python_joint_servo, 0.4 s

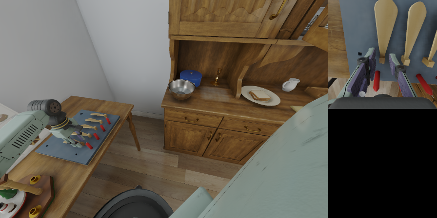R joints -63 93 89 94 86 91 101, 745 153 62, -1 -1 -100, 75 -66 0, 28. Torso joints 602. Base. Head -35 43. Camera 224 -47 597, 60 -42 -68, -57 -82 0
arm.servo_j([-1.107, 1.626, 1.553, 1.634, 1.505, 1.587, 1.768])
arm.gripper.move(0.028)
torso.move(0.602)
base.move(0.000, 0.000, 0.000)
head.move(-0.605, 0.750)

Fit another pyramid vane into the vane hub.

arm.servo_j([-1.107, 1.621, 1.558, 1.635, 1.511, 1.581, 1.767])
arm.gripper.move(0.009)
